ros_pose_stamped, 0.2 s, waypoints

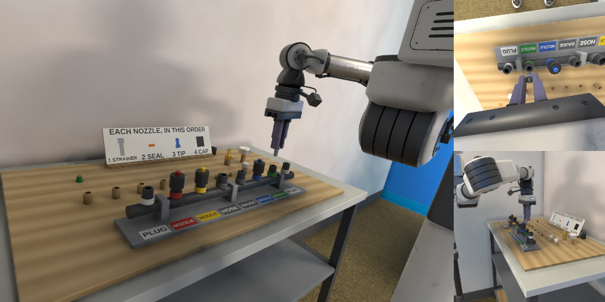R 530 -51 153, 0 0 -100, -19 98 0, 15. Base. Camera 76 496 312, 74 -61 -28, -60 -79 14
pose: {position: {x: 0.5302, y: -0.0514, z: 0.1526}, orientation: {x: 0.093, y: -0.996, z: 0.001, w: 0.000}}
gripper: {position: 0.0148}
base: {forward: 0.0000, left: 0.0000, turn_left: 0.000}

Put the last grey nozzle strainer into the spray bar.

pose: {position: {x: 0.5296, y: -0.0516, z: 0.1218}, orientation: {x: 0.091, y: -0.996, z: 0.000, w: 0.001}}
gripper: {position: 0.0108}
base: {forward: -0.0003, left: -0.0004, turn_left: 0.000}
